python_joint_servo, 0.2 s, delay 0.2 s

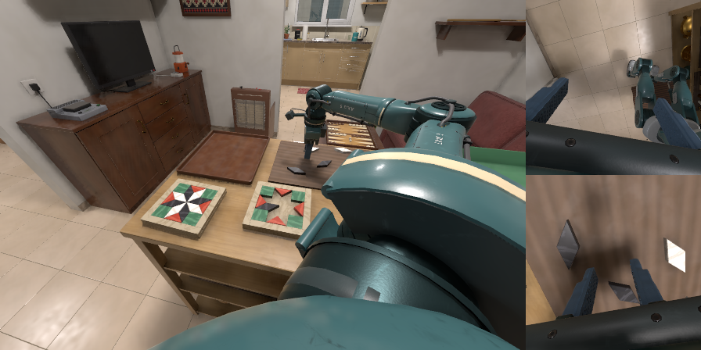R joints 97 95 -101 82 -94 81 -42, 345 -642 72, 7 -8 -99, 49 -86 10, 43. L joints 23 121 11 108 132 -112 22, 262 402 379, 0 0 -100, 0 -100 0, 110. Torso joints 370. Base. Head -50 40. Camera 84 -65 467, 49 -59 -64, -77 -64 0
right.servo_j([1.696, 1.655, -1.766, 1.432, -1.637, 1.417, -0.733])
right.gripper.move(0.043)
left.servo_j([0.410, 2.120, 0.190, 1.877, 2.301, -1.949, 0.387])
left.gripper.move(0.110)
torso.move(0.370)
base.move(0.000, 0.000, 0.000)
head.move(-0.874, 0.700)

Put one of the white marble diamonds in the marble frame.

right.servo_j([1.603, 1.454, -1.786, 0.926, -1.521, 1.283, -1.058])
left.servo_j([0.415, 2.114, 0.184, 1.884, 2.297, -1.947, 0.390])
torso.move(0.372)
